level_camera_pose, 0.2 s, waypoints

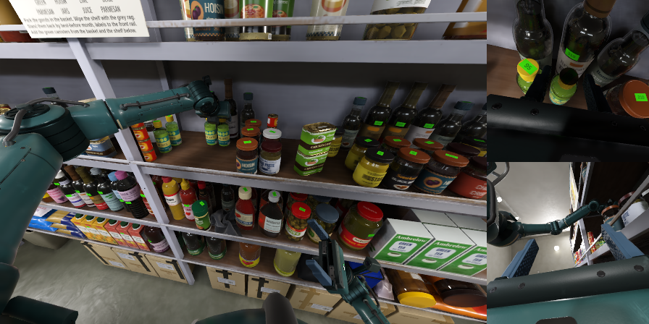R 172 392 215, -62 -75 23, 34 1 94, 100. L -85 226 629, 16 58 80, 98 -1 -18, 51. Base. Head 10 35. Camera 1438, 0 57 82, 100 0 0
R543598304438425523534501594100 L479557407516558580598499482051 B500500500 E500500

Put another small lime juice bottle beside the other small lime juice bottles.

L478556405514558580599499484051
